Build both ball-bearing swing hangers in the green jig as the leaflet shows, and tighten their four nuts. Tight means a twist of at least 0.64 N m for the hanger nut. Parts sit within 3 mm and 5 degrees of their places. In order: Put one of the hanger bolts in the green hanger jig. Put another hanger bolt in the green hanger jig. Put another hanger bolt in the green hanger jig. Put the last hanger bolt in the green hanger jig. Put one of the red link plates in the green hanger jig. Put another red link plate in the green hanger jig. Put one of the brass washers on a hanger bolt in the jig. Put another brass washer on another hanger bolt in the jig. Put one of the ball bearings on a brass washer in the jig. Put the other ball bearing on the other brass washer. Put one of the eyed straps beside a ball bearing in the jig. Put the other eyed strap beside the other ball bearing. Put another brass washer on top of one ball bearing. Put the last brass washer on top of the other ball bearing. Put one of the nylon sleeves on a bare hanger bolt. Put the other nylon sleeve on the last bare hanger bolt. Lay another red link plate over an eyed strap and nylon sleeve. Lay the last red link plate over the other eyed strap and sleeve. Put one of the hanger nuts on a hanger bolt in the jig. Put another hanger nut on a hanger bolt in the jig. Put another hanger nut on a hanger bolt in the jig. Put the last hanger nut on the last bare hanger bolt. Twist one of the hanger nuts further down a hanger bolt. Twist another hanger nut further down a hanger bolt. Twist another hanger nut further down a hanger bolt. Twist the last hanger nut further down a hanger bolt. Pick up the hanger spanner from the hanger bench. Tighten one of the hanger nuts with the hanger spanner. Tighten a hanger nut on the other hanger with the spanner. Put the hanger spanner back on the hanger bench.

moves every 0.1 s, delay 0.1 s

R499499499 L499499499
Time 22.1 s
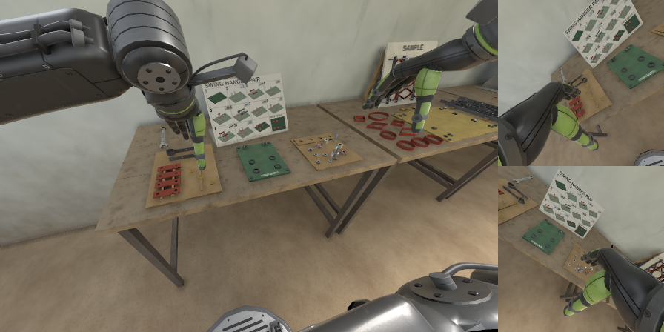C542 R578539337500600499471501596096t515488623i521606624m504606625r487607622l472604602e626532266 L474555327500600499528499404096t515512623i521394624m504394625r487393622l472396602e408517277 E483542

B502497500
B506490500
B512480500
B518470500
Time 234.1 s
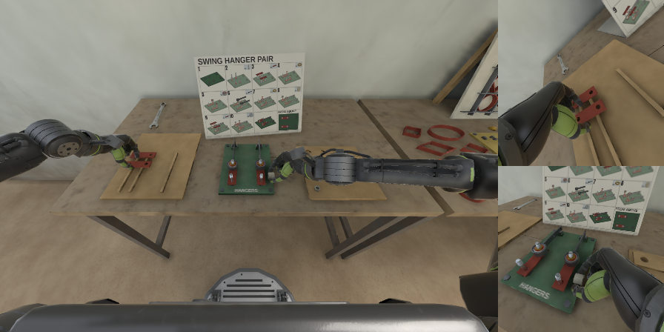C550 R520611333443582496496502600010t515529624i515564626m506543574r490540566l478539559e618552285 L402607347499600503499503400021t515479625i515428625m506457574r490460566l479461560e369547252 E500550

Rt500504500i500494500
Rt500504500
Rt500503499i501495499m500500499r500500499
Rt500508498i501491497m500500497r500500497l501501498
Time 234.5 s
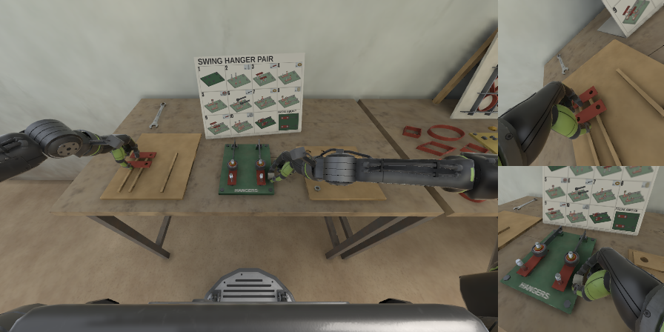C550 R520611333443582496496502600008t515530625i515562626m506543574r490540566l478539559e618552285 L402607347499600503499503400021t515479625i515428625m506457574r490460566l479461560e369547252 E500550

Rt501511496i502488495
Rt501512496i502489496m500500497r500500497l501501497
Rt501514496i502488496m500500497r500500497
Ri502489497m500500497r500500497l500500498
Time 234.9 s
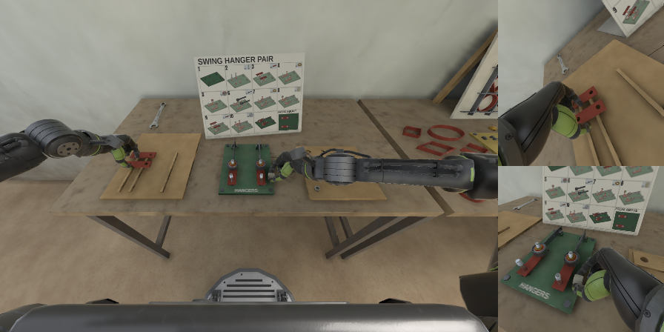C550 R520611333443582496496502600007t515531624i516561625m506544570r490540562l479540556e618552285 L402607347499600503499503400021t515479625i515428625m506457574r490460566l479461560e369547252 E500550

R500497499t501513497m500500497r500500497l500500498
R500494499
R501488499i501487496m500500497r500500497l500501498
R501485499
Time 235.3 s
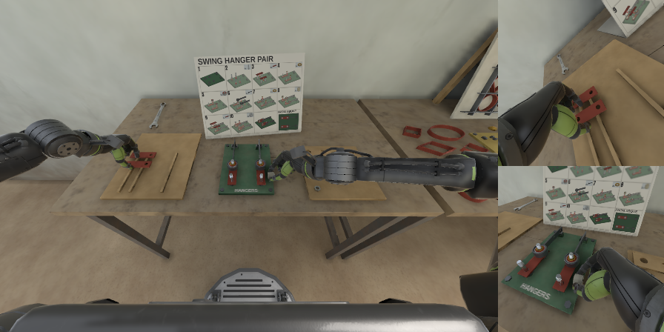C550 R520608333443582496496502600006t515531624i515561626m506544567r490540559l479541554e619551284 L402607347499600503499503400021t515479625i515428625m506457574r490460566l479461560e369547252 E500550

R501489499m500500497r500501497l500501498
hold
Rm500500497l500501498
hold
Rm500501498r500501499
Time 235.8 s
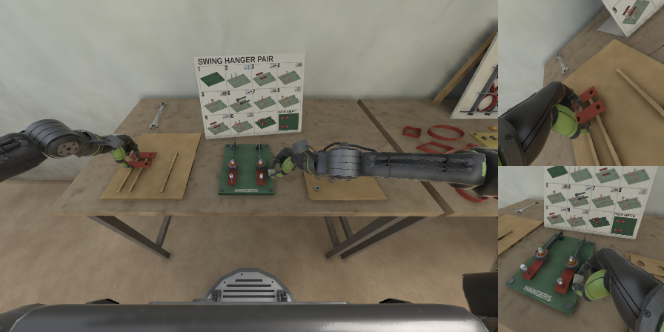C550 R520606333443582496496502600007t515531624i515561626m506545563r490542556l478542551e619550284 L402607347499600503499503400021t515479625i515428625m506457574r490460566l479461560e369547252 E500550

hold
R501499499
Rr499502499
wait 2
R509496501501496495500
R516492504501493490500
R518490506502491487500e499475498
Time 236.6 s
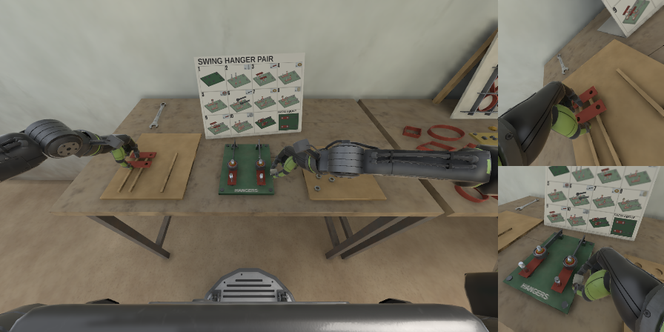C550 R523605334450586494491501600007t515531624i515561626m506545563r490543556l478542551e619546283 L402607347499600503499503400021t515479625i515428625m506457574r490460566l479461560e369547252 E500550

R517492507503489485500
R512494508504489485500
R508495509504489485500
R507496509504489485500
